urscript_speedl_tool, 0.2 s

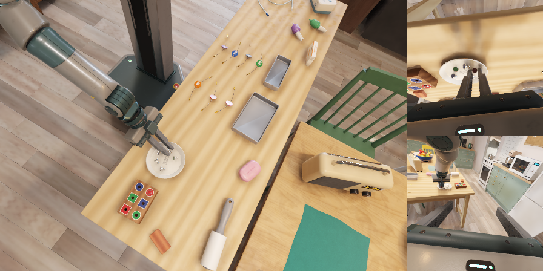R -579 527 513, 46 39 -80, -85 -7 -52, 128. L -55 779 268, 51 82 -27, 46 0 89, 16. Camera 802, 9 92 39, 100 -10 0

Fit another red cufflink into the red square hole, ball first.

speedl(in_tool([0.000, 0.000, 0.000, 0.00, 0.00, 0.00]), a=5) # right
rq_move(0) # right
speedl(in_tool([0.000, 0.000, 0.000, 0.00, 0.00, 0.00]), a=5) # left
rq_move(255) # left
